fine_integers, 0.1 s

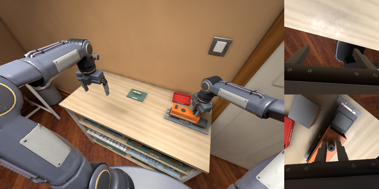R 516 -188 112, 0 0 -100, -89 -45 0, 23. L 409 354 264, 0 0 -100, 0 -100 0, 110. Base. Camera 51 20 683, 67 17 -72, 25 -97 0
51575,-18799,11190,-26742,16454,-13,2306,40943,35394,26404,31410,-6,-35,11000,0,0,0

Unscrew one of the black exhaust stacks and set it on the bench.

51564,-18778,11212,-21774,22643,-9,2306,40938,35418,26404,31410,-6,-16,11000,-6,2,-2
